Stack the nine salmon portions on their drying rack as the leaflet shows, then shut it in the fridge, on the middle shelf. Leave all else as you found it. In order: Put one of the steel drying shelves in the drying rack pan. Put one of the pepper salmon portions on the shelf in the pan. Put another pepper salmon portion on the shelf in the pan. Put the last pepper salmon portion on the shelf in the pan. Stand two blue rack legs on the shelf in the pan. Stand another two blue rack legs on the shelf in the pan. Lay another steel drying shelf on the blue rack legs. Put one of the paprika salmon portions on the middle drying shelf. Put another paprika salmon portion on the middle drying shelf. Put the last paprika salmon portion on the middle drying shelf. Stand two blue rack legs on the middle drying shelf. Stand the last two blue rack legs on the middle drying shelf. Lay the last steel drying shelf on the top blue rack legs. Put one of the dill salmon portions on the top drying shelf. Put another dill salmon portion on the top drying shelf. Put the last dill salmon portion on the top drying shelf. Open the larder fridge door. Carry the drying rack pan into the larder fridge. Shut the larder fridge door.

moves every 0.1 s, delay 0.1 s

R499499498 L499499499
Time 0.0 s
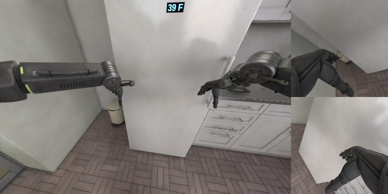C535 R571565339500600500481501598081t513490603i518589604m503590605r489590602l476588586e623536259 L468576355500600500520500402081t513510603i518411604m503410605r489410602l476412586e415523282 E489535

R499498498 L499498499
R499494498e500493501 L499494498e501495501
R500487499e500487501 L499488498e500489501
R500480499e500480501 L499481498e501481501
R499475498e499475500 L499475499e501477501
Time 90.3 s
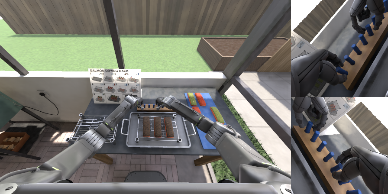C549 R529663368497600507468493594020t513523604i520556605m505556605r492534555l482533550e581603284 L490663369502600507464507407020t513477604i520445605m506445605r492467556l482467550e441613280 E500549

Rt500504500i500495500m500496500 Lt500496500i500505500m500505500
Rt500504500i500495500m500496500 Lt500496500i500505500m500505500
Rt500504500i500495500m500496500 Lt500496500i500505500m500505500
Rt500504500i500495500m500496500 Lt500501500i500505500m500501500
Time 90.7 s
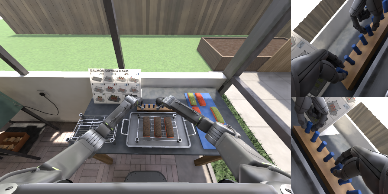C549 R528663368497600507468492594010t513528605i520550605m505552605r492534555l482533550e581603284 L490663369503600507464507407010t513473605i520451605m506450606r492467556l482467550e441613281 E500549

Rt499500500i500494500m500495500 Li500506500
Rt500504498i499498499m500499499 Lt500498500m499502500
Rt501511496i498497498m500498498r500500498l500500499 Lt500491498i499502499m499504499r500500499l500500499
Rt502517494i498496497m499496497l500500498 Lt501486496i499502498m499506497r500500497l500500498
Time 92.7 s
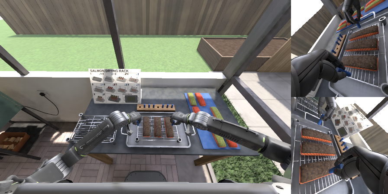C549 R549648320495600506431492572005t513530604i520547605m505550605r492535548l482535543e620584257 L488648321505600506429508430005t513472604i520456605m506452606r492465547l482465543e413617257 E500549

R522502447499486500500 L497503446499514499500
R517507458499489500500 L498508458499511500500
R512512471499493500500 L499512470499508500500
R506511484499496500500 L499511484
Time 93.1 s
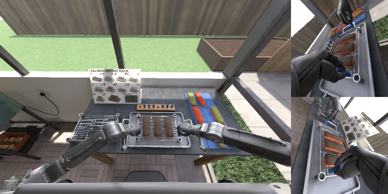C549 R556650304494600505420492560005t513530604i520547605m505550605r492536547l482535543e627572248 L488650305506600505419508442005t513472604i520456605m506452606r491464547l482465543e405614249 E500549

Lt500489497i499503499m498509496
hold
hold
Lm500508496
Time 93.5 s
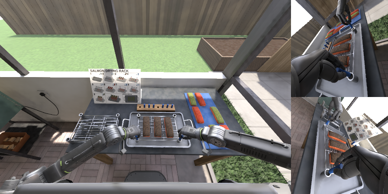C549 R557652301494600504419493558005t513530604i520547605m505550605r492536547l482535543e627571246 L487652302506600505418508444005t513472605i520455605m505452606r491464547l482465543e403613246 E500549

hold
hold
hold
R499499498
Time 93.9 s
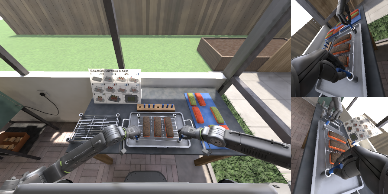C549 R557652301494600504419493558005t513530604i520547605m505550605r492536547l482535543e627571246 L487652302506600505418508444005t513472605i520455605m505452606r491464547l482465543e403613246 E500549

hold
hold
hold
Rt500513495
R500502499 L499502500
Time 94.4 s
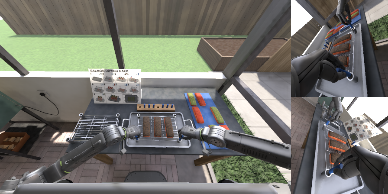C549 R557652301494600504419493558005t513530604i520547605m505550605r492536547l482535543e627571246 L487652302506600505418508444005t513472605i520455605m505452606r491464547l482465543e403614246 E500549

R500504498 L498504500
R500506498 L498505500
R500506498 L498506499
R499506498 L499507499
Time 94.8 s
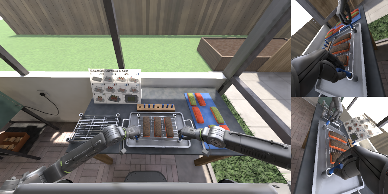C549 R558653301494600504419493558005t513531604i520547605m505550605r492536547l482535543e627571246 L487653302506600505418508444005t513472605i520455605m505452606r491464547l482465543e403613246 E500549

R499506499 L499507499
R499506499 L500506499
R499507499 L500506499t499489496i499503499m499509495
R499507499 L500506499
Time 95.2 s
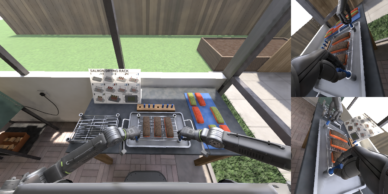C549 R558655301494600504419493558005t513531604i520547605m505550605r492536547l482535543e626573246 L487655302506600504418508444005t513472605i520455605m505452606r491464547l482465543e404614245 E500549

R500506499 L499506499
R500506499 L499506499
R499505499 L499505499
R499503499
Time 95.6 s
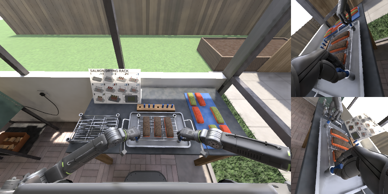C549 R558658301494600504419493558005t513531604i520547605m505550605r492536547l482535543e626574247 L487658302506600504418508444005t513472604i520455605m504453605r491464547l482465543e404614245 E500549

R500499499 L499499499t498487496
R500499500 L499499500i499504499
hold
Li499504498
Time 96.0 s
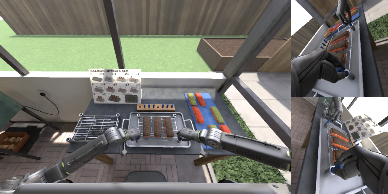C549 R558658301494600504419493558005t513531604i520547605m505550605r492536547l482535543e626574247 L487658302506600505418508444005t513472604i520455605m504452605r491464547l482465543e404614245 E500549

hold
hold
Rt500510497i499495499m500494498 Lt499489496i499502499m500508496
Rt500504499i500498500m500498499 Lt500496499i500501500m500503499
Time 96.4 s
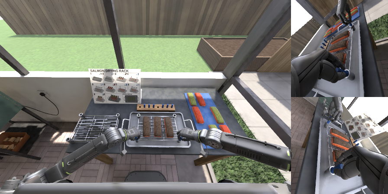C549 R558658301494600504419493558005t513531604i520547605m505550605r492536547l482535543e626574247 L487658302506600505418508444005t513472605i520456605m504452605r491464547l482465543e404614245 E500549

Rt500499500i500501500m500501500 Lt500501500i500499500m500499500
Rt500499500 Lt500501500m500499500
Rt500499500i500502500m500502500 Lt500502500i500498500m500498500
Rt500498500i500502500m500502500 Lt500502500i500498500m500498500
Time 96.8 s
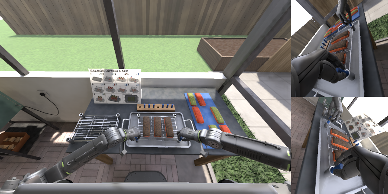C549 R558658301494600504419493558008t513529604i520548605m505551605r492536547l482535543e626574247 L487658302506600505418508444008t513473605i520454605m504451606r491464547l482465543e404614245 E500549

Rt500497500i500504500m500503500 Lt500503500i500497500m500497500
Lt500502500i500497500
Rt500497500i500503500m500501500r500500503l500499503 Lt500499500i500495500r500500501l501502502
Ri500502500r500499503 Lm501499500r500502505l500502505
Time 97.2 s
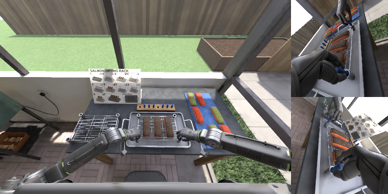C549 R558658301494600504419493558014t512526604i520552605m505554605r492536547l482535543e626574247 L487658302506600504418508444014t513476605i520451605m504448606r491464547l482465543e404614245 E500549

R499498499t500497500i500503500m501501500r500499506l501499505 L500498499t500500499i500496501m501498500r500501504l500501503
R499485501t500495500i500505500m501504500l500500503 L500485501t500505500i500493501m501494500r500502504l500500502
R497470506500502500500r500499504l500500502 L501470506500498500500i500494500r500502503l501500501
R492469521500506500500r500500502l500500501 L503469521500494500500
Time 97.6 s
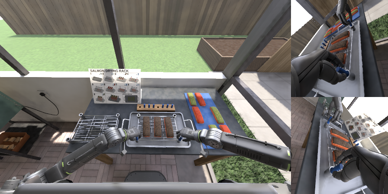C549 R557657301494600504419493558021t512523604i520556605m505556605r492534553l482534547e626574247 L487657302506600504418508444018t513476604i520445606m505445606r491466551l482467546e404614245 E500549

R487479538500511500500l501499502 L507479537500489500500r500500502l500500501
R482490553501515501500r500500501 L510491552500485500500l500500501
R481497560501517501500l500500501 L512497560500483500500l500500501
R479499563501518500500l500500501 L512500563500483500500r500499501l500500501
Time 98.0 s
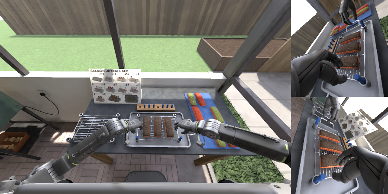C549 R554649313495600505426493567026t512520604i520558605m506559605r492534555l482533549e625576251 L489649314506600505424507435026t513480605i520441605m506441606r491467554l482467548e410616253 E500549

R479500563501519500500 L512500563500482500500l500500501
R478499564501519500500 L512499562501482500500l500500501
R478499564501519500500 L512500562501482500500l501500501
R478499564501519499500 L512500563501482500500
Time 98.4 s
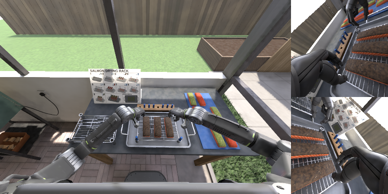C549 R547649335495600506442493581026t512520604i520558605m506559605r492534556l482533550e614590262 L494649336504600505440506420026t513480605i520441605m506441606r491466555l482467549e424619264 E500549

R478501564501518499500e453520542 L512501563501482500500e540487539
R481505563501516499500 L510505562501484500500e535479542
R485510559501513500500 L508509559502487500500e533476539
R490508541 L504508541
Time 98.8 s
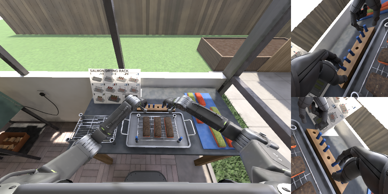C549 R540650358497600506461493592026t512520604i520558605m506559605r492534556l482533550e598597276 L498650358503600505458506410026t513480605i520441605m506441606r491466555l482467550e438615278 E500549

R495504520 L502505520
R498500505502501499500
hold
L499499498
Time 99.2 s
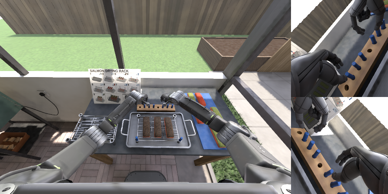C549 R538652368497600507467493594026t512520604i520558605m506559605r492534556l482533550e590599282 L500652369503600506464507407026t513480605i520441605m506441606r491466555l482467550e444610284 E500549

hold
hold
R500500500 L499500500
L499499500
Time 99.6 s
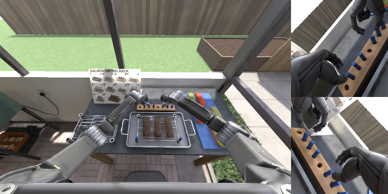C549 R538652368497600507467492594026t512520604i520558605m506559605r492534556l482533550e590599283 L499652369503600507464508407026t513480605i520441605m506441606r491466555l482467550e444610284 E500549

R500500499
L499499499
hold
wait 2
R499509499 L499510499
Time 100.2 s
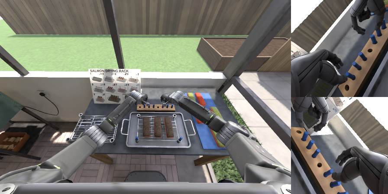C549 R538653368497600508467492594026t512520604i520558605m506559605r492534556l482533550e590599283 L499652369503600507464508407026t513480605i520441605m506441606r491466555l482467550e444610284 E500549

R499520498 L499521498500499501500
R499528498 L500529498
R500528498 L500528498
R500519498 L500519498
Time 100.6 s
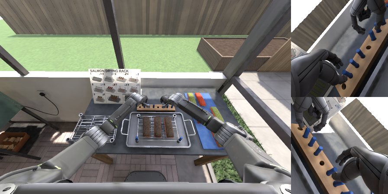C549 R538658368497600507467492594026t512520604i520558605m506559605r492534556l482533550e588601282 L499658369502600507464507407026t513480605i520441605m506441606r491466555l482467550e446611284 E500549

L499509498
hold
Rt500502500i500498500m500498500 Lt500496500i500503500m500504500
Rt500505500i500496500m500496500 Lt500494500i500505500m500506500
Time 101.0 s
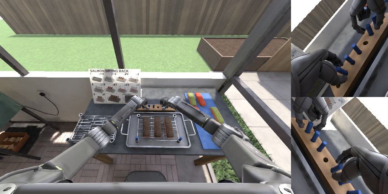C549 R538663368497600507467492594026t512520604i520558605m506559605r492534556l482533550e586602282 L499663369502600507464507407026t513480605i520441605m506441606r491466555l482467550e447611283 E500549

Rm500496500 Li500505500m500506500
Rt500504500i499496500m500496500 Lt500495500i500505500m500506499
Rt500504500i500496500m500496500 Lt500495500i500505500m500506499
Rt500504500i500496500m500496500 Lt500495500i500505500m500506500
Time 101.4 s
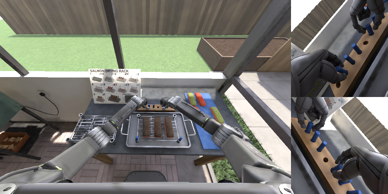C549 R538663368497600508467492594017t512525604i520554605m506554605r492534556l482533550e586602282 L499663369502600507464507407014t513474605i520447605m506448606r491466555l482467550e447611283 E500549

Rt500504500i500496500m500495500 Lt500498500i500506500m500501500
Rt500504500i500496500m500495500 Lt500500499i500506500
Rt500499500i500495500m499500500 Lt500495498i500502499m499503498
Ri500495500m500501500 Lt501488497i499502498m499506498r500500499l500500499
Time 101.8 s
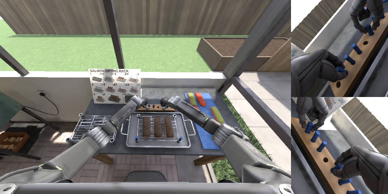C549 R538663368497600508467492594009t512528605i520549605m506550606r492534556l482533550e586602282 L499663369502600507464507407009t513473605i520452606m506450606r491466555l482467550e447611283 E500549

Rt500505499i499499500m500497499 Lt501485496i499503498m500507498r500500497l500500498
Rt501512497i499498499m500494498r500500498l500500498 Lt501487496i499505498
R499497499 L500496499m500507497l501500498
R500481499t501511497i499496498r500500497l501500498 L500480499r500500498l501499498
